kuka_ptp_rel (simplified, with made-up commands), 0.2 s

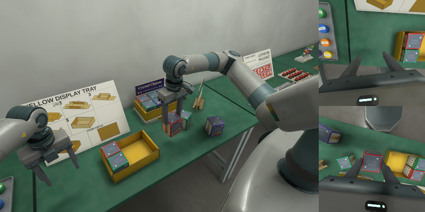R joints 96 39 -79 122 -78 100 -87, 489 -161 979, 0 -1 -100, 15 99 -1, 68. L joints 114 50 -112 105 -76 83 50, 590 305 947, 0 0 -100, -2 -100 0, 84. Torso joints 614. Base. Camera 114 292 1503, 56 -56 -61, -70 -71 0

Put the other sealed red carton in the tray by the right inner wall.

R: PTP_REL {A1 0.06, A2 -7.73, A3 -1.09, A4 -4.59, A5 -1.17, A6 -0.91, A7 2.95}
R: GRIP(65.9)
L: PTP_REL {A1 0.09, A2 -0.01, A3 0.05, A4 0.01, A5 0.07, A6 0.10, A7 0.02}
SET_torso({t1 -1.0})
